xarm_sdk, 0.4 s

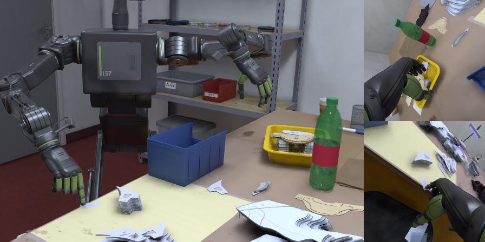R 629 -97 15, -2 -3 -100, 62 79 -3, 70, tips 15 -12 123, 16 102 125, 7 44 75, -10 40 66, -21 39 60. L 347 456 225, -32 6 -94, -63 -76 17, 58, tips 15 -10 124, 21 -83 125, 4 -83 126, -13 -84 121, -28 -86 109. Camera 1736 142 558, -96 6 -28, 5 100 2
right.set_servo_cartesian([628.9, -97.1, 14.9, -178.1, 0.1, 141.8])
right.set_gripper_position(621)
right.move_thumb(15.1, -12.2, 123.0)
right.move_index(15.8, 101.9, 125.0)
right.move_middle(6.6, 43.9, 74.8)
right.move_ring(-10.0, 40.0, 66.2)
right.move_little(-21.0, 38.5, 59.6)
left.set_servo_cartesian([347.1, 456.4, 225.0, 169.9, 16.5, -42.8])
left.set_gripper_position(517)
left.move_thumb(14.8, -10.0, 124.4)
left.move_index(21.1, -83.5, 125.3)
left.move_middle(3.8, -83.3, 125.7)
left.move_ring(-12.8, -84.1, 121.4)
left.move_little(-27.7, -85.7, 109.1)

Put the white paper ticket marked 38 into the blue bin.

right.set_servo_cartesian([638.2, -81.3, 19.5, -183.5, -0.8, 145.2])
right.set_gripper_position(641)
right.move_thumb(14.9, -12.0, 123.1)
right.move_index(14.8, 107.0, 123.1)
right.move_middle(6.5, 43.8, 74.9)
right.move_ring(-10.2, 40.4, 66.2)
right.move_little(-20.6, 38.4, 59.7)
left.set_servo_cartesian([347.2, 456.6, 224.8, 169.9, 16.5, -42.8])
left.set_gripper_position(515)
left.move_thumb(14.9, -10.2, 123.8)
left.move_index(21.1, -83.7, 125.0)
left.move_middle(3.8, -83.4, 125.7)
left.move_little(-27.6, -85.9, 109.1)
